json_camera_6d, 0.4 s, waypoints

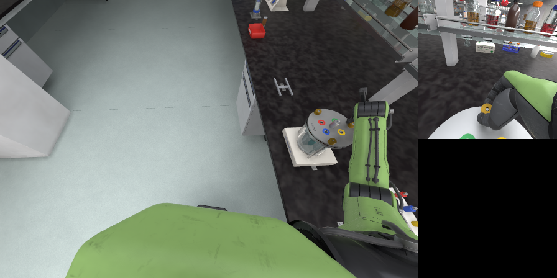R 624 -68 672, 8 7 99, 98 16 -9, 11, tips 19 30 124, 17 66 126, 7 45 63, -10 43 56. Base. Camera 1589, 0 -49 -87
{"arm": {"position": [0.624, -0.068, 0.672], "rotation": [0.168, -0.984, 0.058, 0.983, 0.163, -0.088], "gripper": 0.011, "thumb": [0.019, 0.030, 0.124], "index": [0.017, 0.066, 0.126], "middle": [0.007, 0.045, 0.063], "ring": [-0.010, 0.043, 0.056]}, "base": [0.000, 0.000, 0.000]}

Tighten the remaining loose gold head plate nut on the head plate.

{"arm": {"position": [0.623, -0.065, 0.670], "rotation": [0.166, -0.984, 0.063, 0.983, 0.160, -0.088], "gripper": 0.020, "thumb": [0.015, 0.022, 0.124], "index": [0.016, 0.072, 0.125], "middle": [0.007, 0.044, 0.068], "ring": [-0.010, 0.040, 0.061]}, "base": [0.000, 0.000, -0.001]}
